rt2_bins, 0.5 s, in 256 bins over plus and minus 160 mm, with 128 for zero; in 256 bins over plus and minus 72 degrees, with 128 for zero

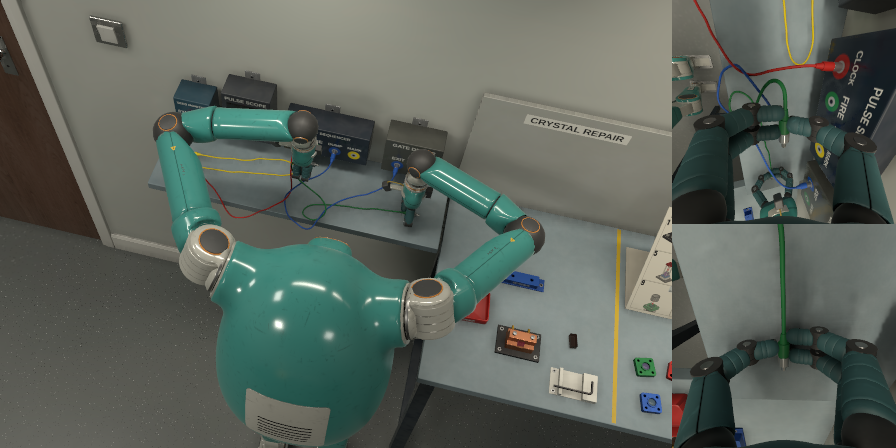R 437 -161 -1, 1 1 -100, 99 11 1, 8, tips 0 -14 130, 12 10 131, -12 12 131. L 428 120 136, 27 1 -96, 96 -1 27, 3, tips 0 11 128, 12 -8 129, -12 -10 130. Base. Camera -662 -122 1650, 52 7 -85, 23 -97 6

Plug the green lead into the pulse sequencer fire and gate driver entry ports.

0 128 128 128 128 128 128 255 128 144 114 128 114 117 128 113 117 128 128 128 128 128 128 255 128 128 128 128 128 128 128 128 128 128 128 128
